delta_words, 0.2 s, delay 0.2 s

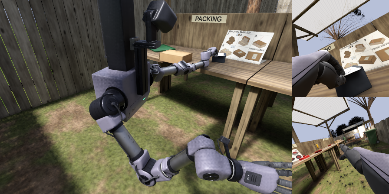R 388 464 344, 74 47 48, 63 -25 -73, 5, tips 56 104 74, 26 102 126, 5 147 108, -20 142 100, -44 121 87. L 667 402 1546, 63 61 49, -27 76 -60, 7, tips 15 -35 125, 21 -53 125, 5 -60 125, -11 -40 66, -27 -38 60. Base. Camera 1332, -1 48 88, 100 3 0

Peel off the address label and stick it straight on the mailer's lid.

R right 0 close 1t500500500i500500500m500499500r500501500l500501499 L left 2 up 8 near 2 close 7t503476491i499511494m500511494r500500495l500500497 B500500500
